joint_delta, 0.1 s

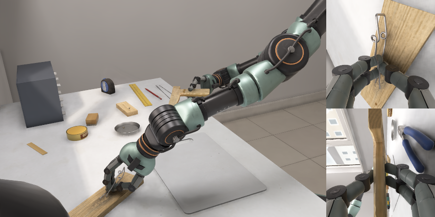R joints 28 -11 35 92 -66 61, 586 99 830, 30 95 0, 1 0 -100, 9, tips 0 -13 146, 12 12 146, -12 13 147. L joints 33 45 28 67 -42 -50, 581 704 794, 63 12 -77, -76 -8 -64, 0, tips 0 4 145, 12 -5 146, -12 -5 147. Torso joints 707. Camera 149 1296 1302, 39 -83 -39, -91 -41 -6

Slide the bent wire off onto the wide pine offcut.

R500500499502499499491t500524488i500482491m500478490 L515496476502504481500t500493497i500505498m500507497
